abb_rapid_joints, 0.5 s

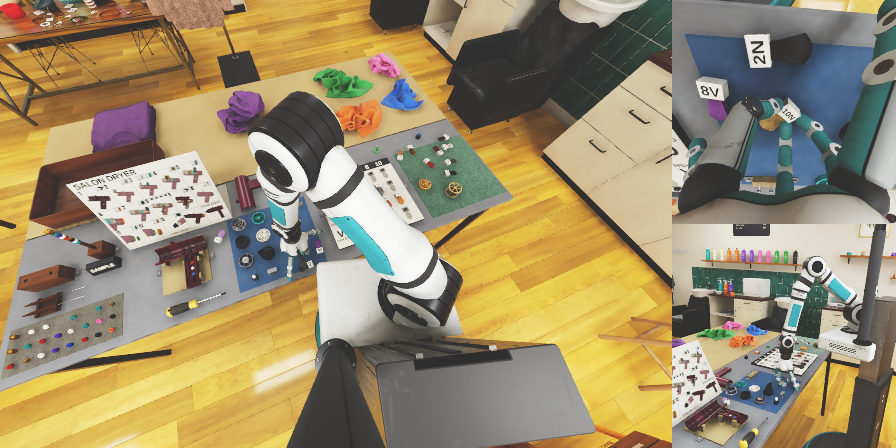R joints -51 43 126 0 11 -4, 305 304 822, 0 0 -100, 58 82 0, 23, tips 0 -15 148, 112 -37 129, 12 20 148, -10 17 146, -112 -37 129. Torso joints 763. Base. Camera 2 183 1687, 43 -4 -90, -10 -100 0
MoveAbsJ [-51.0,42.9,125.5,0.4,11.3,-4.4], vmax, fine, tool0;
g_MoveTo 22.7;
Set_thumb [0.0,-14.6,148.2];
Set_index [111.6,-36.5,129.3];
Set_middle [12.0,20.3,147.6];
Set_ring [-9.7,17.3,146.1];
Set_little [-111.6,-36.5,129.3];
Set_torso [763.4];
Set_base [0.0,0.0,0.0];

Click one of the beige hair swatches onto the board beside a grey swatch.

MoveAbsJ [-50.0,37.6,127.7,0.4,14.5,-3.6], vmax, fine, tool0;
g_MoveTo 7.7;
Set_thumb [0.0,11.1,132.0];
Set_index [111.9,-36.6,129.1];
Set_middle [2.1,2.2,137.1];
Set_ring [-1.6,-0.8,135.1];
Set_little [-111.9,-36.6,129.1];
